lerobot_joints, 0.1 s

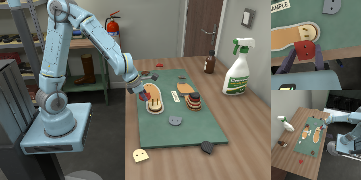R joints -45 18 -63 127 47 33 111, 500 -53 103, 45 1 -89, 2 -100 0, 55. Torso joints 573. Base. Camera 456 -762 584, 0 85 -52, 100 -3 -4
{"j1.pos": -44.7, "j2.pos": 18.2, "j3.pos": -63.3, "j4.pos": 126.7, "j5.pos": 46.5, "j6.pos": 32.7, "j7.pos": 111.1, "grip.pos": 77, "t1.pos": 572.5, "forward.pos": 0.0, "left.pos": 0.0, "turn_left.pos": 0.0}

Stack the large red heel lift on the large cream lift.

{"j1.pos": -43.4, "j2.pos": 19.7, "j3.pos": -62.3, "j4.pos": 125.0, "j5.pos": 47.0, "j6.pos": 33.9, "j7.pos": 110.8, "grip.pos": 65, "t1.pos": 572.5, "forward.pos": -0.1, "left.pos": 0.0, "turn_left.pos": 0.0}
